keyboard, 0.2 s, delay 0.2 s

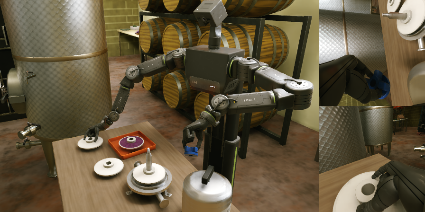R -432 761 1330, -26 68 -69, -93 0 36, 43, tips 13 1 105, 12 77 106, 5 37 62, -8 34 56, -18 33 50. L 108 499 790, -13 71 -69, 98 0 -19, 14, tips 13 -19 104, 13 -54 105, 5 -38 53, -9 -36 47, -19 -35 43. Camera 802, 0 38 92, 100 1 0

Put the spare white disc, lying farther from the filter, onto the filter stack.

R> x22 thumb 0 2 0 index 0 -3 0 middle 0 0 -2 L> x14
